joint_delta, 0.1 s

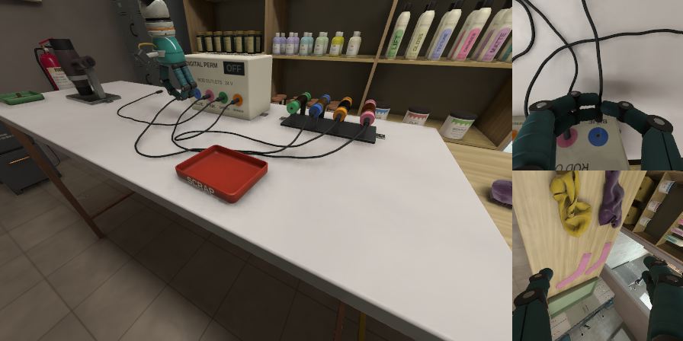R joints 1 125 22 132 -104 58 -139, 452 -339 280, 70 -15 -70, 67 49 56, 126, tips 0 -75 146, 12 74 147, -12 74 147. L joints 83 97 -97 81 106 -62 -82, 429 596 55, 9 5 -100, -19 98 3, 3, tips 0 12 130, 12 -6 130, -12 -8 131. Torso joints 475. Base. Head 43 35. Camera 173 60 194, 60 56 -58, 68 -73 0

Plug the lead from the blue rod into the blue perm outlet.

R500500500500500500500500 L499474497455523487469497t500485489i500512493m500514491 B500500500
